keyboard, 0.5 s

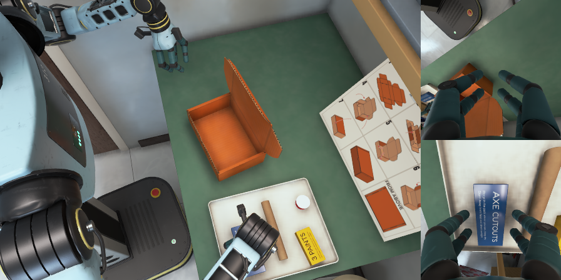R 66 865 93, 0 100 0, 96 0 29, 70, tips 19 -43 131, 19 43 131, -19 43 131, -19 -43 131. L -129 744 612, 22 96 -16, 29 9 95, 24, tips 19 20 131, 19 -20 131, -19 -20 131, -19 20 131. Base. Camera 901, -4 90 43, 100 4 0

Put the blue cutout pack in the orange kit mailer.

R> f5 w1
